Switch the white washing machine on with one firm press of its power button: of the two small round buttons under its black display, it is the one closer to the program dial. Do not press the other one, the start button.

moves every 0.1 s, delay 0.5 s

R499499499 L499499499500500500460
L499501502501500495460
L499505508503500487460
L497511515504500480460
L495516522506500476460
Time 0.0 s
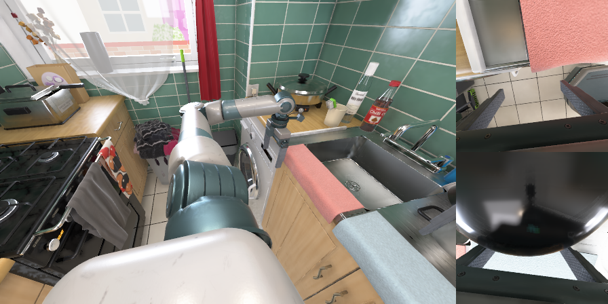C540 R628606280500600500522500402128e621549196 L551629396500600500522500402128e467574392

L493519527506500475460
L492520529507499474464
L491520530507499474500
L490519530507499474500
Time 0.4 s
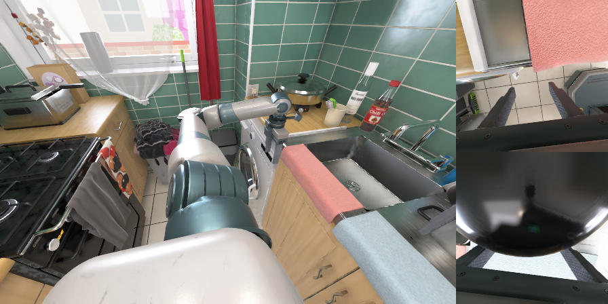C540 R628607280500600500522500402128e621549196 L551630397507600501521500402062e465579390

L490519530507500475500
L490518530507499475500
L490518530507499474500
L490517530507499474500
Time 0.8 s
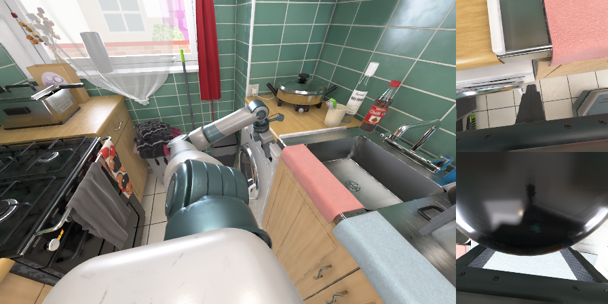C540 R628606280500600500522500402128e621549196 L550636405535594506521499402000e453602378

L489517530507499474500
L489517530507499474500
L489517529506499474500
L489516529506499474500
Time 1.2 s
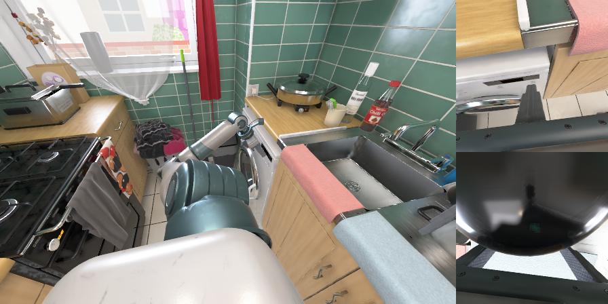C540 R629606280500600500522500402128e621549196 L548643415559580512521499402000e445619362

L490514527506499474500
L490511525507499474500
L492508520507499474500
L493504515507499474500
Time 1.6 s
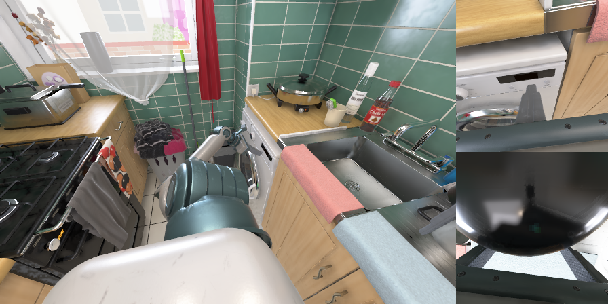C540 R629606280500600500522500402128e621549196 L544649425579559517521500402000e444632348

L496501510505499479500
hold
L499498502502499494500
hold
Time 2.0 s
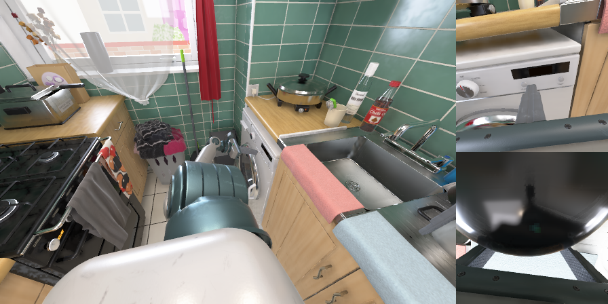C540 R629606280500600500522500402128e621549196 L541653434592533520521499402000e451641341

hold
hold
L508504502
L516508505
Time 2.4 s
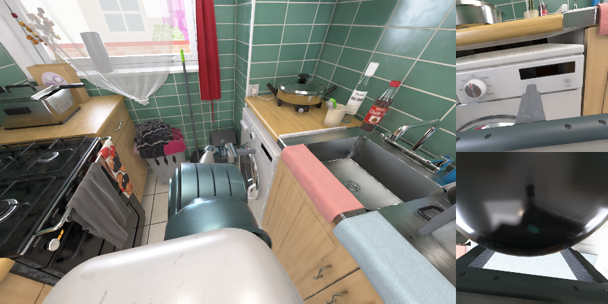C540 R629607280500600500522500402128e621549196 L540654437597512521521500402000e461646339

L523509507
L524507507
L521504505
L515501504500500500500
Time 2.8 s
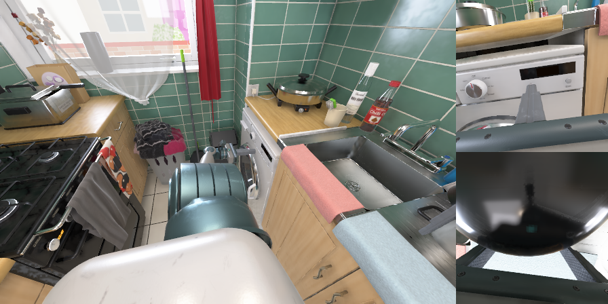C540 R629606280500600500522500402128e621549196 L540654438597510522522500402000e462646338

L511499503
L508499501
L507499501
L506499500
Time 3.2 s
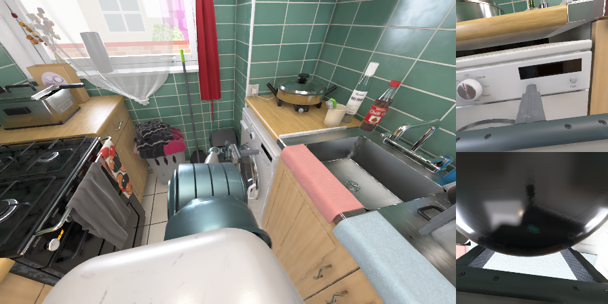C540 R629607280500600500522500402128e621549196 L547657440597510522522500402000e466646341

L505499500
hold
hold
L494498498
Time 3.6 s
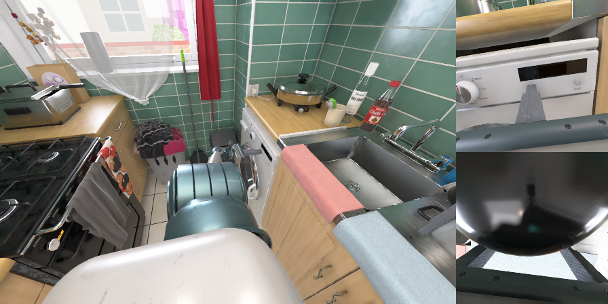C540 R629606280500600500522500402128e621549196 L551658441597510522522500402000e470646342

L483498496500500500540
L468498492500500500540
L456498489500500500540
L450498488500500500540
L450498488500500500540
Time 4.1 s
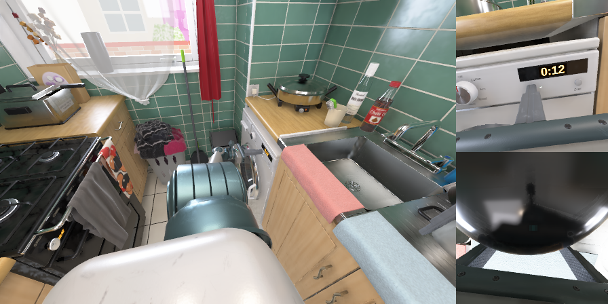C540 R629606280500600500522500402128e622550196 L552658441597510522522500402000e471646343

R499499499 L459499490500500500540
L469499492500500500539
L482498495
hold
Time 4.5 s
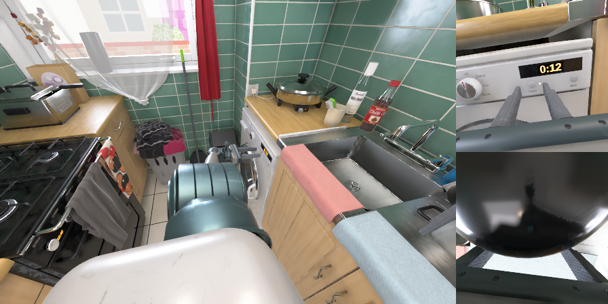C540 R629607280500600500522500402128e621549196 L544658439597510522522500402049e465646340

hold
hold
L499499499
hold
